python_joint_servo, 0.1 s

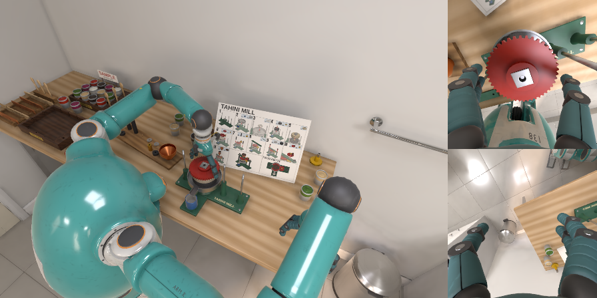R joints 104 99 -66 93 109 -110 -76, 400 -452 308, 1 0 -100, -14 99 0, 115, tips 0 -67 146, 12 65 147, -12 66 147. L joints 103 46 -68 112 -80 93 6, 384 40 160, 1 0 -100, 13 -99 0, 126, tips 0 75 146, 12 -73 147, -12 -73 147. Torso joints 468. Base. Camera 64 -546 926, 41 57 -71, 83 -55 3
right.servo_j([1.808, 1.734, -1.150, 1.624, 1.903, -1.927, -1.327])
right.gripper.move(0.115)
right.move_thumb(0.000, -0.067, 0.146)
right.move_index(0.012, 0.065, 0.147)
right.move_middle(-0.012, 0.066, 0.147)
left.servo_j([1.796, 0.797, -1.195, 1.952, -1.404, 1.624, 0.110])
left.gripper.move(0.126)
left.move_thumb(0.000, 0.075, 0.146)
left.move_index(0.012, -0.073, 0.147)
left.move_middle(-0.012, -0.073, 0.147)
torso.move(0.468)
base.move(0.000, 0.000, 0.000)

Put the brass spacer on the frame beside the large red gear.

right.servo_j([1.809, 1.735, -1.148, 1.625, 1.904, -1.928, -1.327])
left.servo_j([1.828, 0.805, -1.180, 1.938, -1.367, 1.643, 0.103])
left.move_index(0.012, -0.072, 0.147)
